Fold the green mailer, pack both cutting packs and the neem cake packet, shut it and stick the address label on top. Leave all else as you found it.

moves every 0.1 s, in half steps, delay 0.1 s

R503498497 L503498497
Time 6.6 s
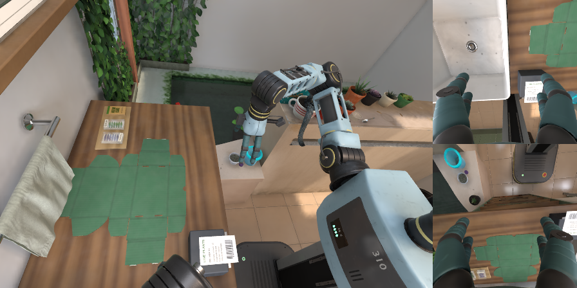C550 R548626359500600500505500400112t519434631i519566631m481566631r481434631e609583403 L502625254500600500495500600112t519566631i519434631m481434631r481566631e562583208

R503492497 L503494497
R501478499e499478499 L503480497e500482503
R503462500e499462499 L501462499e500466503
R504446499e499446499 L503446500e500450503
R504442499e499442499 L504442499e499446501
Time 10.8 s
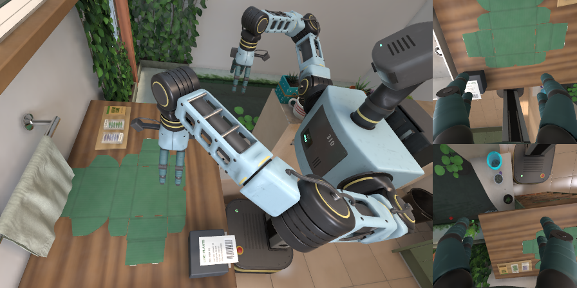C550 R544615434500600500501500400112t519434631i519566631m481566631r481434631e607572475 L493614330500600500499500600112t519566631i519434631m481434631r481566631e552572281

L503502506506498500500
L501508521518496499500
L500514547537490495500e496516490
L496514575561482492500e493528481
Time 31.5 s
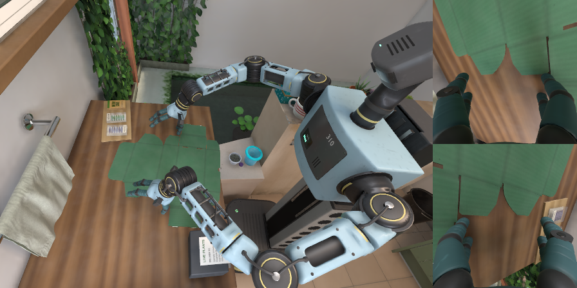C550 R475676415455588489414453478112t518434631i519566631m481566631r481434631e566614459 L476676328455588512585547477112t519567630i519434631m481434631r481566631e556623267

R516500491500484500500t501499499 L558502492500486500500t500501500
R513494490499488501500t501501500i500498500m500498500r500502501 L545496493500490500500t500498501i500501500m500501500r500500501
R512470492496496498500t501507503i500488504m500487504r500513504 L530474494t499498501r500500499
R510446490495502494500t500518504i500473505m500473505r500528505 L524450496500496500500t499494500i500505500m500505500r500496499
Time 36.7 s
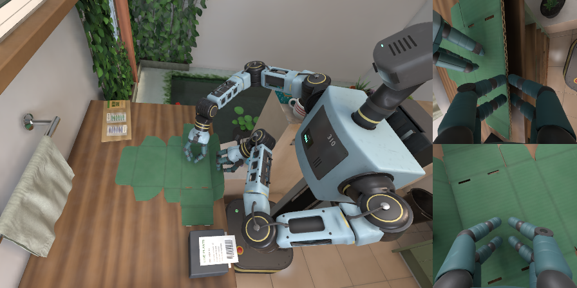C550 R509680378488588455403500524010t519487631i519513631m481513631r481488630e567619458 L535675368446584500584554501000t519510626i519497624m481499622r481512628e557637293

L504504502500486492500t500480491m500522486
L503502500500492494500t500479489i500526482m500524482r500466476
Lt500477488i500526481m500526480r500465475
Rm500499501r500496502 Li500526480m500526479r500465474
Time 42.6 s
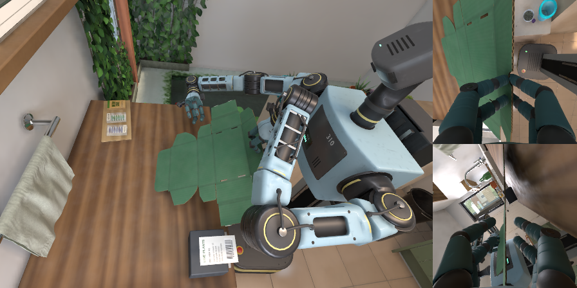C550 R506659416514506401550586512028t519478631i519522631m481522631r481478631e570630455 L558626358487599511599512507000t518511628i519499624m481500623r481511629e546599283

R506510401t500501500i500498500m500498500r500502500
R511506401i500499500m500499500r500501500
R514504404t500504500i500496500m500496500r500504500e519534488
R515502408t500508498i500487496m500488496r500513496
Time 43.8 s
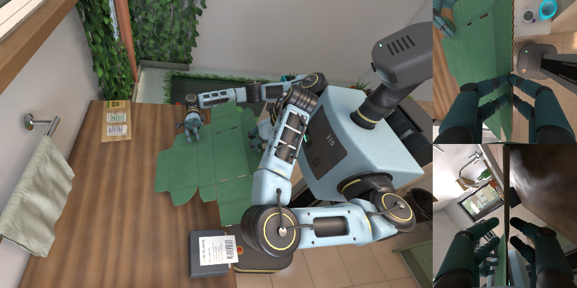C550 R509662386514505401550586512016t519483631i519516631m481516631r481483631e574639452 L558626358487599511599512507000t518511628i519499624m481500623r481511629e546599283

Rt500505500i500496500m500495500
Rt500505500i500495500m500495500r500505500
Rt500505500i500495500m500495500r500506500
Rt500505500i500495500m500495500
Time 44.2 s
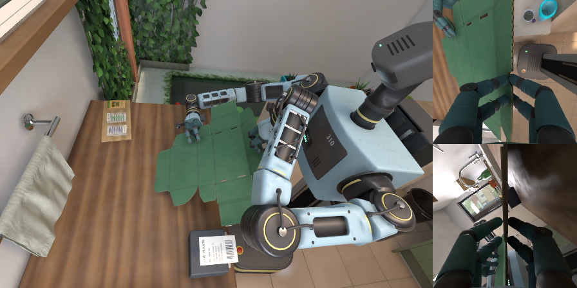C550 R509662386514505401550586512005t519490631i519511631m481511631r481488631e574639451 L558626358487599511599512507000t518511628i519499624m481500623r481511629e546599283

Rt500505500i500495500m500495500r500506500
Rt500501499i500498499m500498499r500502499
Rt500512493i500480489m500480489r500519489
Rt500523485i500465474m500465474r500534475
Rt500530478i500457462m500458462r500541462
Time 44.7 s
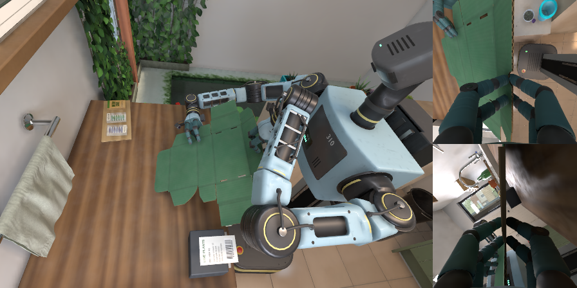C550 R509662386514505401550586512000t519493631i519508631m481508631r481493631e574639451 L558626358487598511599512507000t518511628i519499624m481500623r481511629e546599283

Ri500459463r500540464
Rt500528480
hold
Rm500459464
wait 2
R490486501498500518500 L497502500500502497500
R480476505496500539500 L490508501500504494500e500496492
R470468509494502555500 L483514502499506493500e502492487
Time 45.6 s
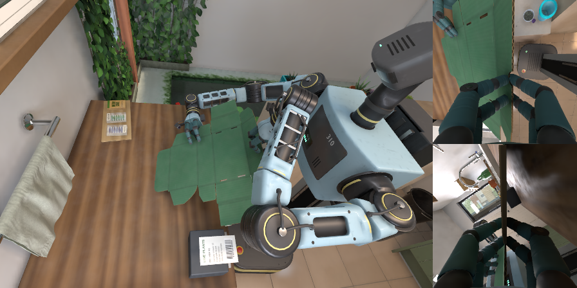C550 R509661386514505401549587512000t519495629i519507630m481506630r481494630e574639451 L558626358487599511599512506000t518511628i519499624m481500623r481511629e546599283

R467466512495502562500 L477518502499508496500e502490484
R467466515497504564500 L473522503499508499500e503482486
R470468517497504564500 L472524505499508499500e503478486
R473470518497504564500 L470528506499508501500
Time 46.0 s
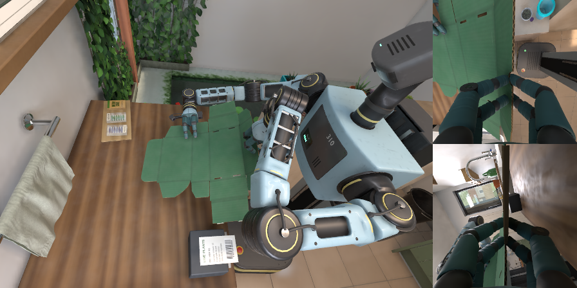C550 R503657388511507401520597509000t519495629i519507630m481506630r481494630e572637450 L555629359490599511600509502000t518511628i519499624m481500623r481511629e546597281

R474470519497504564500 L467530506499508501500
R478474521498504565500 L464536506497510503500
R481476521498506565500t500526482m500460464 L463538507498510504500
R487480521498506565500 L463540507497510506500t500478488i500525480m500527474
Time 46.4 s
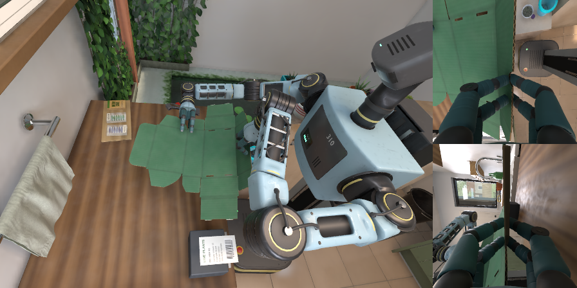C550 R498652391506509401487599508000t519495629i519507630m481506630r481494630e571636450 L550634360491599510600509497000t518511628i519500624m481500623r481511629e546596280

R489484521498506565500 L462542509497508506500
R494488520501506565500 L462544509497508506500
R497492520501506565500 L460546507497508506500
R499498517502506564500 L460550507497508506500
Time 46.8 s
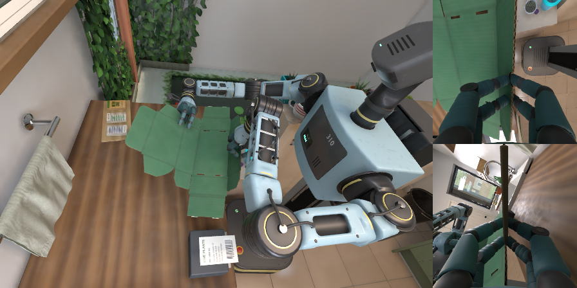C550 R495650395498509400454588509000t519495629i519507630m481506630r481494630e573637452 L544640361490599509599511491000t518511629i519500624m481500622r481511629e546599281

R504502516502504564500e518508510 L460552507496508507500
R508508514504506562500e522510512 L462556509494508505500
R511512514505506564500 L462558509496508504500
R515522513507506562500 L464560509494508503500
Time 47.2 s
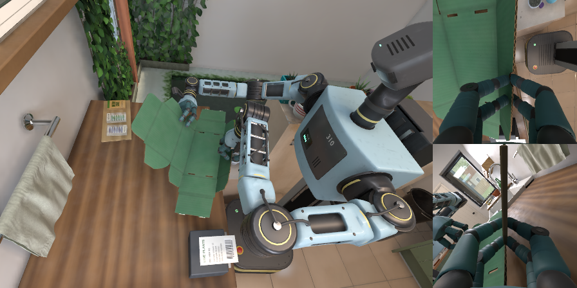C550 R494650399491509401427567513000t519495629i519507630m481506630r481494630e576638454 L538649363488599507598513486000t518511629i519500623m481500622r481511629e546602283

R518528510507504562500 L464562509496506501500
R521538508507504562500 L466566507494504500500
R525546504507504562500 L470570506494504497500
R531558501508504561500 L476576506493504493500
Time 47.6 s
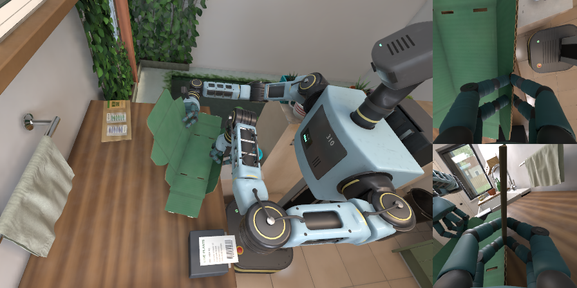C550 R496654401484508402409538518000t519495629i519507630m481507630r481495630e581641455 L532658364488599505597513481000t518511629i519500623m481500622r481511629e546606285

R535566497510502560500 L481580504493502490500
R534562495510500548500 L489570502495500489500
R529552492509500536500 L494556500496498490500
R519532493506498521500 L499534499
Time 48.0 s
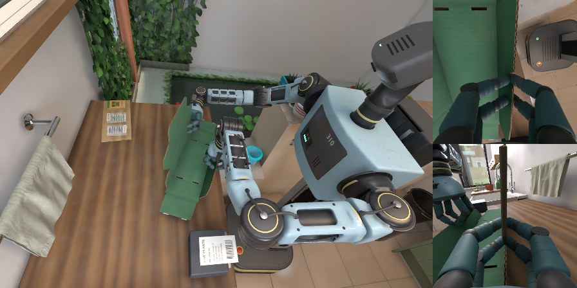C550 R500663402479506402402506521000t519495629i519507630m481506630r481494630e587646453 L529671365494600502597507478000t518512629i519500623m481500622r481511629e546611289

L501516499497498497500
R507506496
Li500524481m500527473
hold
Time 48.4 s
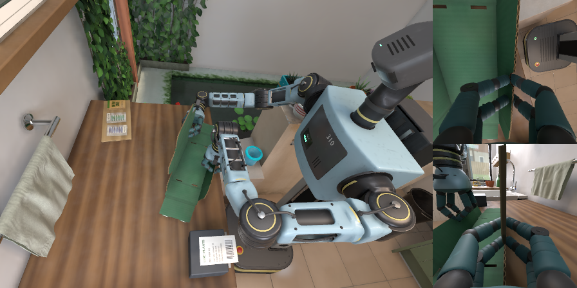C550 R501667401479507403402496521000t519495629i519507630m481506630r481494630e588648452 L529675365496600502598504479000t518512629i519500623m481500622r481511629e547613290

hold
R503502497499500496500 L506502497
R502504496499500493500 L509504497497500500500
R500506497499500490500 L493500501497500497500
R500506497 L472496505496500493500
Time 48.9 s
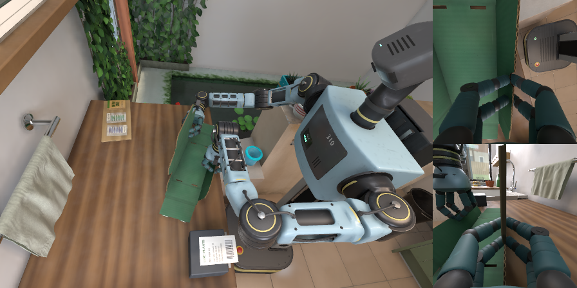C550 R501668402479507403402497521000t519495629i519507630m481506630r481494630e588648452 L529675365496600502598504478000t518512629i519500623m481500622r481511630e547613289

R500504497499498493500i500459462m500459462 L452498507495500486500
L439504511492498480500i500523482r500465474
L437514512492498474500
Ri500460464r500538466 L440524512492498474500t500476487i500521483
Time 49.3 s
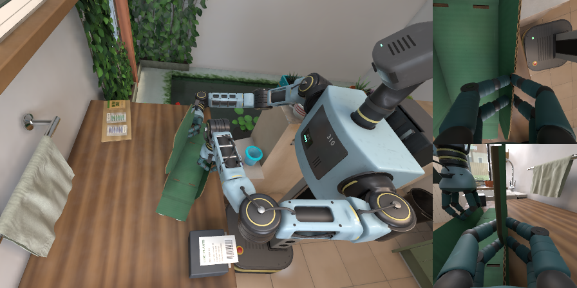C550 R501668402479507403402499521000t519494629i519506630m481508630r481496630e587648451 L524674366503600500597497478000t518512629i519501623m481501622r481511630e547613294

L450530511494498479500t500474484i500522482m500522484r500463470
L460536507496498484500
L474534505
L490532501499498499500i500525480m500526481
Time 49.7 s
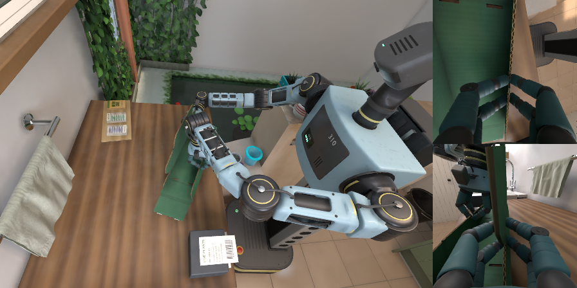C550 R501668402479507403402499521000t519494629i519506630m481508631r481496630e587648451 L516675368518598497596482478000t518512628i519500624m481499623r481511628e548613306

hold
Lt500477487i500528478m500529478r500465474
hold
hold
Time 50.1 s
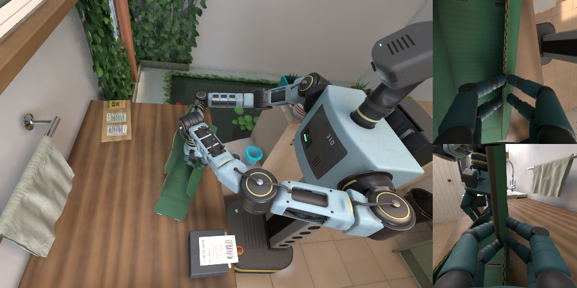C550 R501669402479507403402500521000t519494629i519506630m481508630r481496630e587648451 L514676369520598496596480479000t518510626i519497625m481495626r481509627e548613309

hold
hold
hold
L520508495502500511500
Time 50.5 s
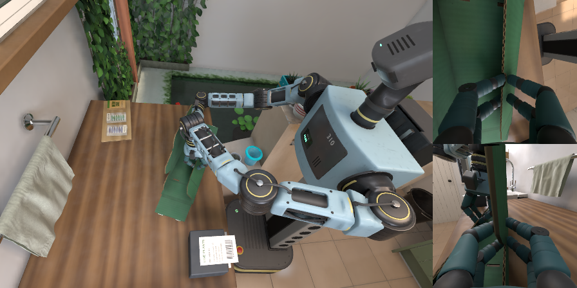C550 R501669402479507402402500521000t519494629i519506630m481508630r481496630e587648451 L514676368519598496596480479000t518510626i519496626m481495626r481509627e548613309

L534498493502500520500
L548490490505500526500
Rt500527482m500458461 L557488488505500528500
L560490488506500527500
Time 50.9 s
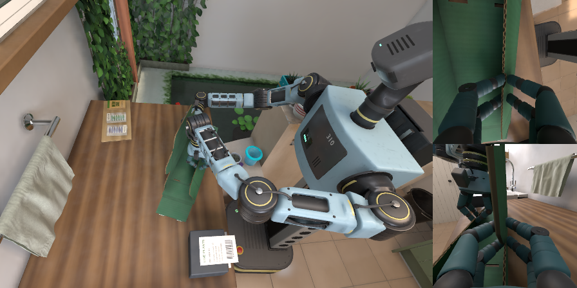C550 R501669402479507402402500521000t519494629i519506630m481508630r481496630e587648451 L517675368512599497597488479000t518509626i519496626m481495626r481509627e547613302

L561494489506500524500i500527479m500528478r500467475e497492442
L550496492505500520500t501480489i500524483m500525482r500468477e500496459
L537496493t500485492i500517489m500518488r500475484e499494476
L526496495501500510500t500495498i500506497m500506497r500491496
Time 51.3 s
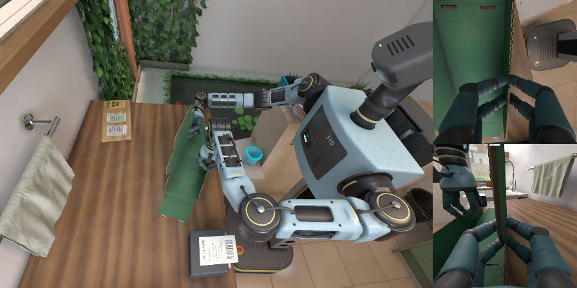C550 R501669402479507402402501521000t519494629i519506630m481507630r481495630e587648451 L525674366498600501598502479000t518510627i519498624m481498625r481510628e547613292

L520492495501500507500t499501500i500499500m500498501r500500499
R503500497503500500500 L514470495501500507500t500503500i500497501m500496501r500502500
R501500499506500500500 L510442496503500506500t500500499i500499500m500499500r500499499
R503500500507500499500 L504424493506500503500t500501499i500499500m500498500r500500499
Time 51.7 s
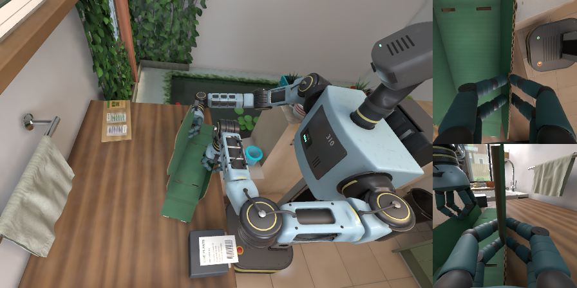C550 R501669401480507402402501520000t519494629i519506630m481507630r481495630e587648451 L528672365493600502597507479000t518513628i519496625m481496625r481512629e547612289

R503502500508500500500 L498424486511500500500t500505500i500492501m500492501r500505499
R503502497510500499500 L481446457526498492500t500521503i500475505m500475505r500521502
R503502497 L464472424542498483500t500510503i500484505m500484505r500510502
R503502497507500499500e498490510 L445496389556498475500t500518503i500476504m500477504r500519502
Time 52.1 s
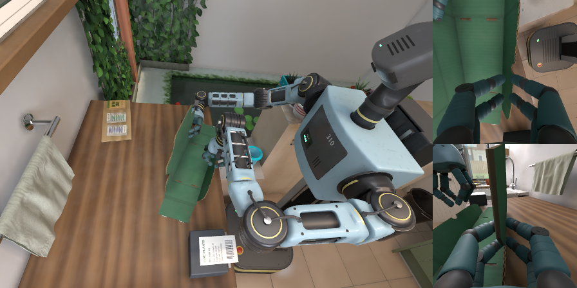C550 R501669402480510403402501521000t519494629i519506630m481507630r481495630e587648452 L528661364492599507597509479014t518519628i519489626m481488627r481517629e546608284

Rt500526483r500540464 L433510368564498472500t500506501i500489502m500489502r500507501
L428518362569500474500t500517501i500480501m500480501r500518501
L425526368571500479500t500505500i500493500m500493500r500505500
L420538383571502485500t501514500i500484500m500484500r500515500
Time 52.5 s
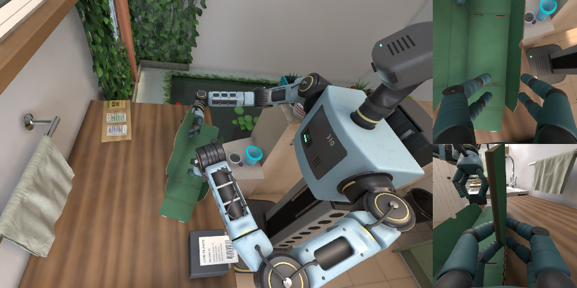C550 R501669402479511403402501521000t519494629i519506630m481507630r481495630e588647453 L518661347507592538598501481050t518535631i519468631m481468631r481533631e556615261

L420548397570502489500t501505500i500493500m500494500r500506500
L423556416563504491500t500516500i500483500m500483500r500517500
L431556430551504493500t500521500i500476500m500477500r500524500
L455542455535502497500
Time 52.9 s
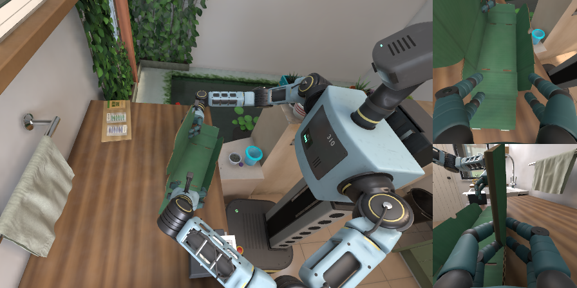C550 R501669401479511403402501521000t519494629i519506630m481507630r481495630e588647453 L506667330515570569598499480075t519547632i519455631m481455631r481545631e564624254

Lm500486499r500514499
L493510493
hold
hold
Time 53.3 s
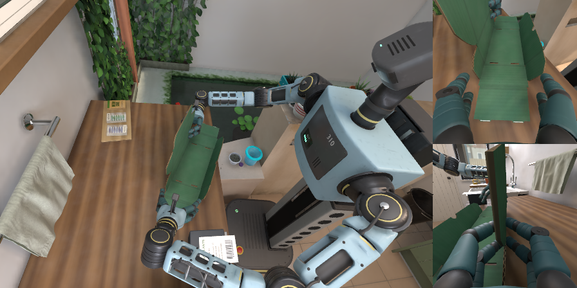C550 R501669402479511403402501521000t519494629i519506630m481507630r481495630e588647453 L500672325517559579598500479112t519566631i519434631m481435631r481565631e563628259

hold
Lm500499500
Lt500505498i500496498m500495498r500505498
Lt500515493i500486493m500485493r500515493
Lt500523486i500477486m500477486r500523486
Lt500523484i500476484m500476484r500524484
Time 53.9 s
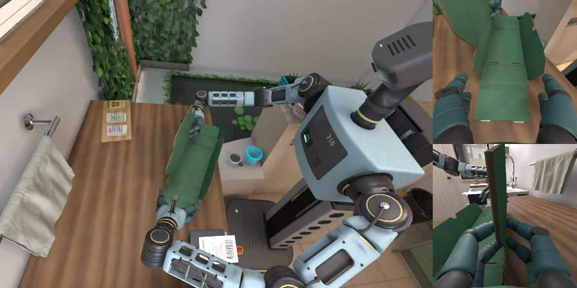C550 R501669402479511403402501521000t519494629i519506630m481507630r481495630e588647453 L500672325517559579598500479112t519571629i519430629m481430629r481570629e563628259

Li500482487m500483487r500517487
Lt500508493
Lm500496496
Rt500525483i500461464m500460461r500539464
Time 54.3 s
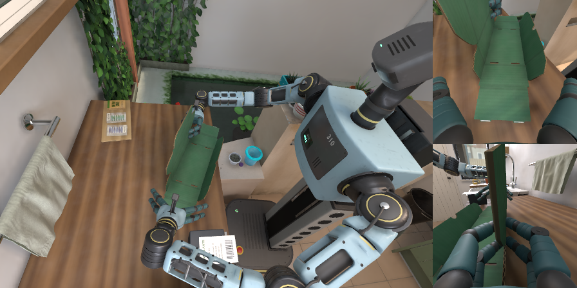C550 R501669402479511403402501521000t519494629i519506630m481507630r481495630e588647453 L500672325517559579598500479112t519593614i519407614m481407615r481593614e563628259

Rm500459461r500539463 L504502502
R501502499 L512516519500494500500e504504496
L521532540500488500500i500501500m500501500
L528542559500484500500t500497503i500505504m500504504r500496504
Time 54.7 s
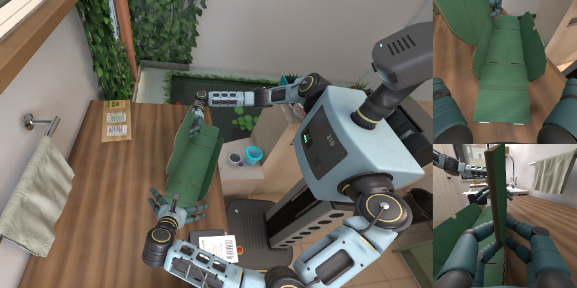C550 R501669401479511403402501521000t519494629i519506629m481507630r481495630e587647453 L500673326516559579598500480112t519594613i519405613m481406613r481594613e563628259

L531540567500484500500t500495504i500505504m500505504r500495504
L528530570500484500500t500495504i500505504
L524518566500484500500t500490506i500505503m500504502r500490506
L518508549500484500500t500496502m500504502r500497502
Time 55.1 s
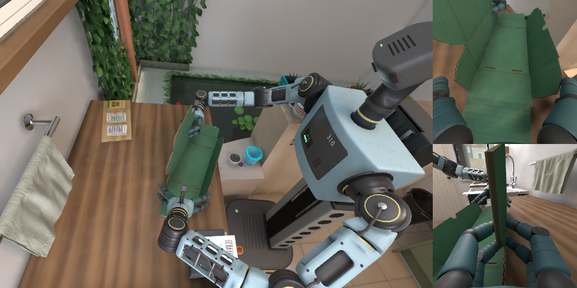C550 R501669401480511403402501521000t519494629i519506629m481507630r481495630e587646453 L504680337509559580599500489112t519590617i519410617m481411617r481590617e566632258

Rt500526484i500460465r500540463 L513502532501482501500t500502499i500499499m500510506r500491505
L512498516501484501500t500500501i500502502m500502501r500499500
L511494506500486500500t500496503i500505504m500504503r500495503
L510492502500490500500t500492505m500502502
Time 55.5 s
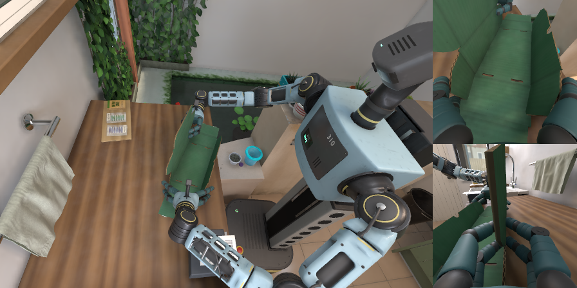C550 R501669402480511403402501521000t519494629i519506629m481507630r481495630e587646453 L506680342502559581600500498112t519590617i519411617m481417621r481583621e568633256

L511494498t500495503
L511494498t500497501i500505503m500503502r500497502
L511494495500504500500t500498501i500505503m500503502r500497502
L511494495500512500500t500496502i500507504m500504502r500496502
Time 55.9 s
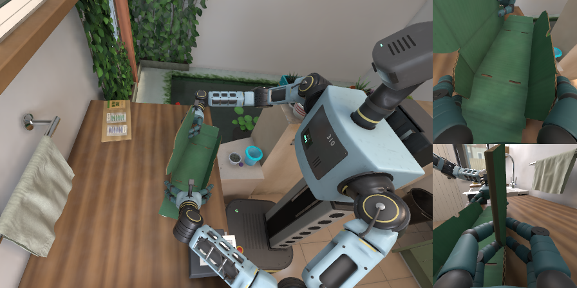C550 R501669402480511403402501521000t519494629i519506629m481507630r481495630e587646453 L508679342499559581600500501112t519583621i519416621m481419623r481580623e570633254

L510494496500518500500t500494503i500509505m500507503r500493503
Lt500494503i500509504
L506496500t500494503i500510504m500507503r500493503
Lt500495503i500509504m500506503r500494503
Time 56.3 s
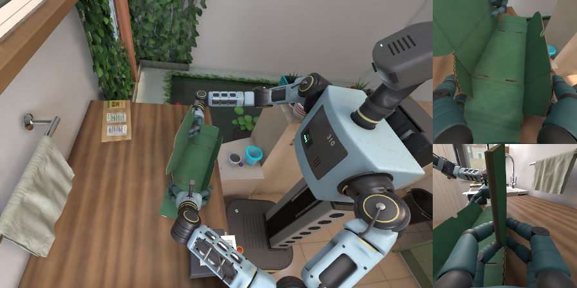C550 R501669402480511403402501521000t519494629i519506629m481507630r481495630e587646453 L509678341505559581600500494112t519577624i519422624m481426626r481574625e569633254

L503498500500502500500t500495503
Lt500495502i500507503m500505502r500495502
Lt500495503i500509505m500506503r500494503
Ri500460466r500540462 Lt500492504i500513506m500510504r500490504
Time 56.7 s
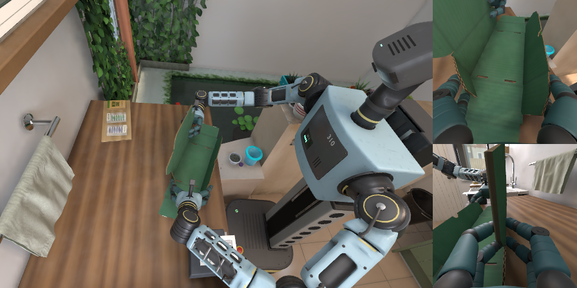C550 R501669402480511403402501521000t519494629i519506629m481507630r481495630e587646453 L509678341506559581600500493112t519572626i519427626m481431628r481568628e569633255

Lt500490505i500516507m500512505r500488505
Lt500489505i500516507m500513505r500487505
Lt500484505i500521506m500518504r500482504
Li500518504m500515502
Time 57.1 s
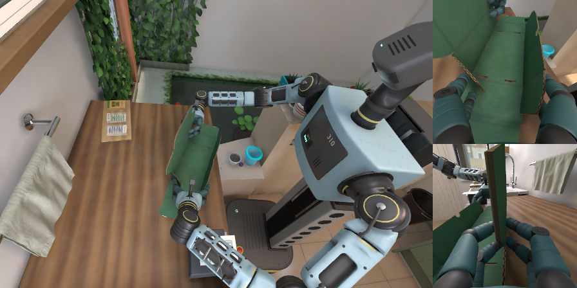C550 R501669401480511403402501521000t519494629i519506629m481507630r481495630e587646453 L509678341506559581600500493109t519563631i519438632m481444634r481556633e569633255

Lt500490502r500489501
L501500501t500494500i500511501m500506500r500494500
Lt500493500i500511500m500506499r500494499
Lt500496500i500506500m500501499r500499499
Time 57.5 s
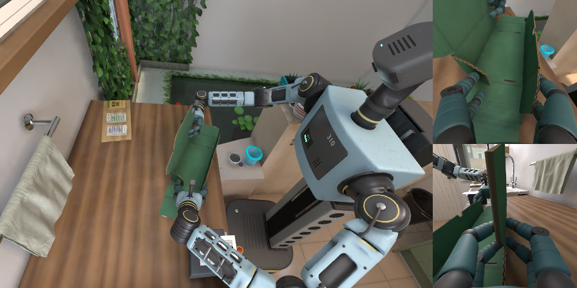C550 R501669401480511403402501521000t519494629i519506629m481507630r481495630e587646453 L509678341506559581600500493086t519553633i519451634m481456635r481544635e569633255

Lt500498499i500501499m500497498r500503498
Li500496498m500494498r500505498
L497500497500508500500i500498499m500498499r500502499
L493500493500520500500t500499501i500501501m500503501r500498501
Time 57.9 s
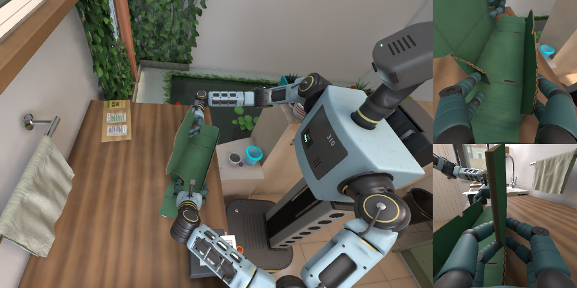C550 R501669402480511403402501521000t519494629i519506630m481507630r481495630e587646453 L509678341506559580600500493083t519551632i519453633m481455633r481546633e569633255

L488498487500534500500t500498501i500504501m500506501r500495501
L483498485500542500500
L483496488500540500500t500505498i500496497m500493497r500509497
Rr500541461 L486496494500532500500
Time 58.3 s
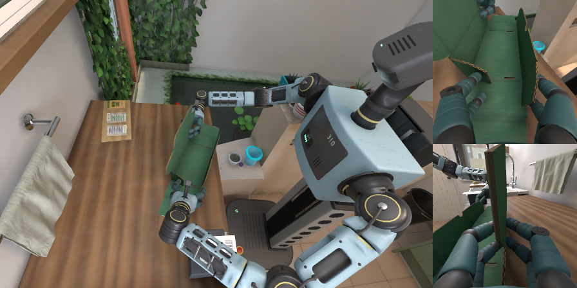C550 R501669402479511403402501521000t519494629i519506630m481507630r481495630e587646453 L507678339519559578597500476081t519551633i519454634m481459634r481544634e565632260

L487496501500524500500i500497498m500496498
L491496505500516500500i500502499r500505499
L491496508500508500500i500504500m500504500
L494496511500500500500i500505500m500504500
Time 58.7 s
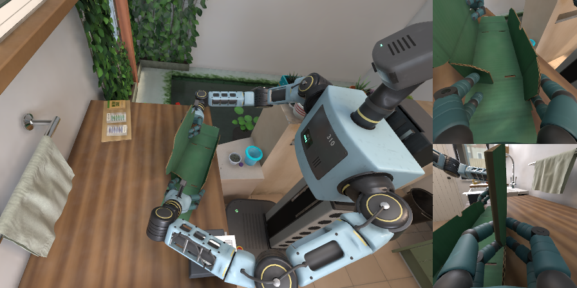C550 R501669402479511403402501521000t519494629i519506630m481507630r481495630e587646453 L505678339529559576593500464089t519557631i519452631m481454631r481553631e559631268

L497496511500494500500i500505500m500504500
Li500505500m500504500
Lt500497501i500501500m500500499r500499500
Lt500492502i500507500m500506500r500491501
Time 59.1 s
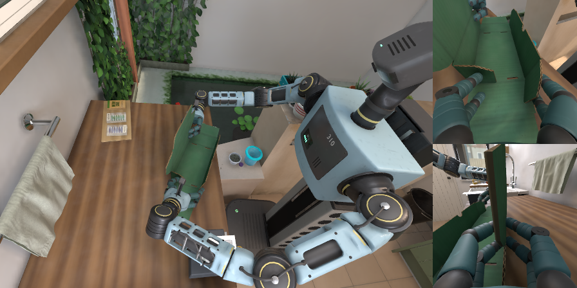C550 R501669402479511403402501521000t519494629i519506630m481507630r481495630e587646453 L505677341528559576594500465085t519558630i519457631m481458631r481554631e558631269

Lt500487502i500514499m500513499r500483501
Lt500484502i500519499m500519499r500479501
hold
Rt500525485i500461467m500458460r500541460 Lt500485499i500517497m500515497r500484498
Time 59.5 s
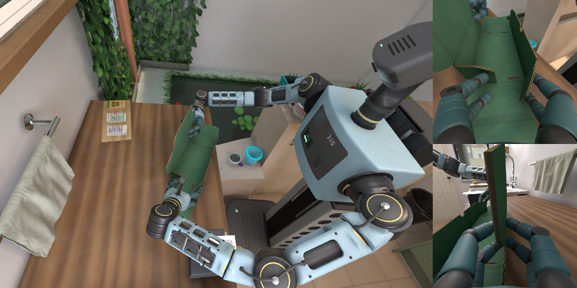C550 R501669402479511403402501521000t519494629i519506630m481507630r481495630e587646453 L505677341528559576594500466062t518548632i519469631m481470631r481539632e559631269

L501500501t500485498i500515497m500513497r500485497
Lt500488498i500509498m500508498r500491498
Lt500491499i500503500m500503500r500497499
Lt500492500i500502501m500503501r500498500
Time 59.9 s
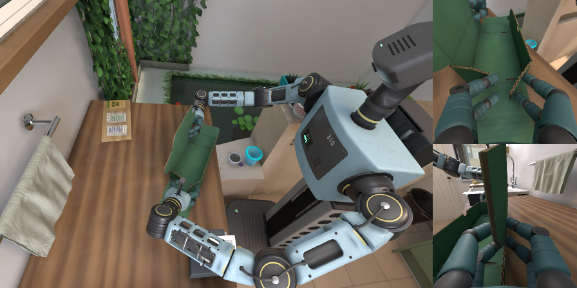C550 R501669402479511403402501521000t519494629i519506629m481507630r481495630e587646453 L505677341528559576594500466035t518536631i519484628m481483628r481525630e559631269

Lt500494500i500500501m500501501r500501500
Li500499501m500499501r500502500
Lt501498499i500497501m500498501
Lt501505500i500479502m500479502r500512501
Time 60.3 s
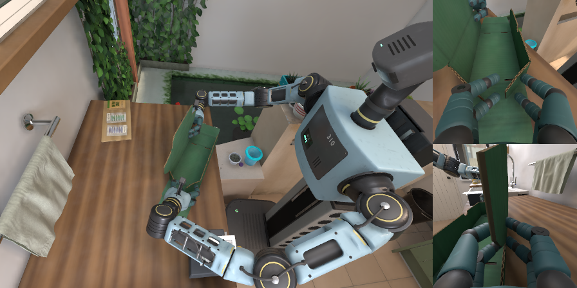C550 R501669402479511403402501521000t519494629i519506629m481507630r481495630e587646453 L505677341528559576594500465032t518532631i519484629m481484629r481525630e559631269

Lt501509500i500476502m500476502r500514501
Lt500510500
Lt500507500m500486500
Lm500489499
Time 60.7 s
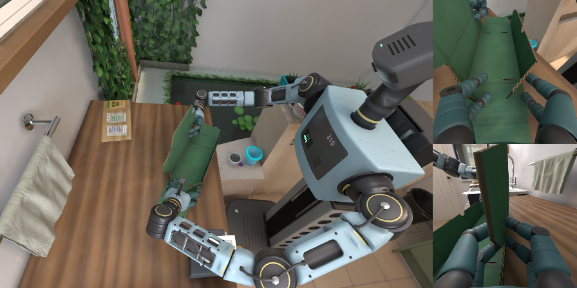C550 R501669402479511403402501521000t519494629i519506629m481507630r481495630e588646453 L505678341528559576594500466063t519542631i519463631m481466631r481538631e559631269

Lm500490499
Lt500499500m500491499
Lt500497500
Lm500497500
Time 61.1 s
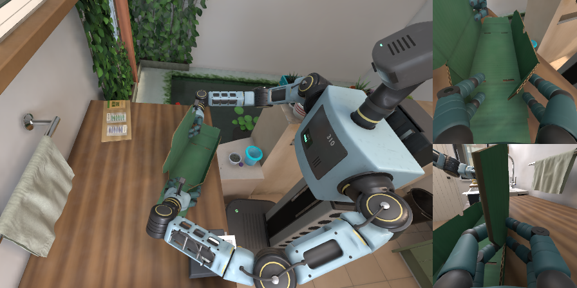C550 R501669402479511403402501521000t519494629i519506629m481507630r481495630e588646453 L505677341528559576594500466068t518545631i519460631m481457630r481539631e559631269

Lt501496501
Lt501495501m500501501
Lm500502501
Lt500495500m500503501
